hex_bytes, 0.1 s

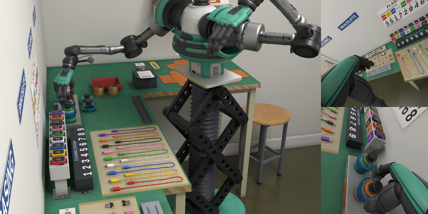R -420 734 1797, 0 100 2, -30 2 -95, 60, tips 15 9 124, 23 84 126, 6 84 126, -10 40 66, -22 38 58. L 206 355 1293, 0 100 0, 88 0 48, 96, tips 15 12 123, 21 -106 124, 4 -106 125, -13 -107 122, -28 -104 102. Base. Camera 1634, 0 39 92, 100 0 0

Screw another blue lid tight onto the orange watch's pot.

7FD7FF7FA7F37F66AA6018008008008008008008008008008008008007FC80C80E800800800800800800000800800800800800800800800800800800800800800800800800800
